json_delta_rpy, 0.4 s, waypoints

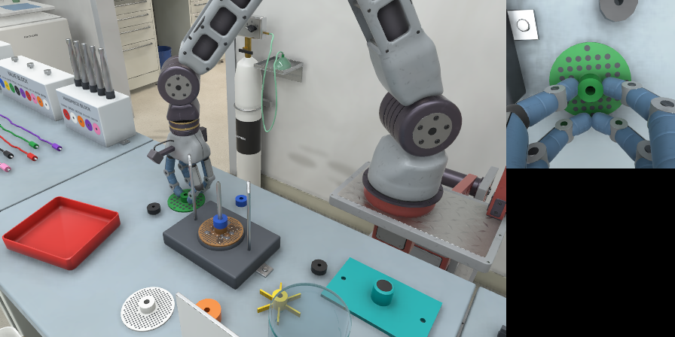R 636 -340 19, -1 -1 -100, 2 -100 1, 19, tips 19 -17 147, 18 18 147, -18 7 143, -18 -6 143. Base. Camera 1080 207 511, -65 -54 -53, -64 77 0

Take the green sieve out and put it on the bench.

{"arm": {"position": {"x": -0.2, "y": -0.1, "z": 0.5}, "grip": 0.23, "thumb": {"thumb_x": 0.0, "thumb_y": -6.7, "thumb_z": -0.5}, "index": {"index_x": 0.0, "index_y": 6.8, "index_z": -0.3}, "middle": {"middle_x": 0.0, "middle_y": 7.5, "middle_z": 0.5}, "ring": {"ring_x": 0.0, "ring_y": -8.0, "ring_z": 0.5}}, "base": {"forward": 0.0, "left": 0.1, "turn_left": 0.0}}
